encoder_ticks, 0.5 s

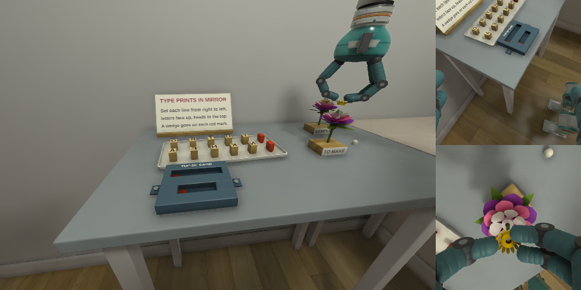R joints 70 86 -49 93 -86 92 -17, 480 -432 136, 0 1 -100, -76 -65 -1, 13, tips 0 -18 130, 12 9 130, -12 15 131. L joints 21 69 24 131 -70 81 -115, 362 234 241, 28 -68 -67, -95 -32 -7, 126, tips 0 75 145, 12 -74 147, -12 -74 147. Torso joints 454. Base. Head -17 26. Camera 194 -27 209, 86 -26 -44, -29 -96 0
2843,3031,1496,3101,1071,3092,1857,13,0,-18,130,12,9,130,-12,15,131,2287,2834,2326,3542,1247,2971,745,126,0,75,145,12,-74,147,-12,-74,147,454,0,0,2048,1854,2343

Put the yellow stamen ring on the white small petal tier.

2829,3023,1491,3095,1061,3075,1854,10,0,-16,128,12,9,129,-12,13,130,2287,2834,2325,3542,1247,2971,745,126,0,75,145,12,-74,147,-12,-74,147,454,0,0,2048,1854,2343
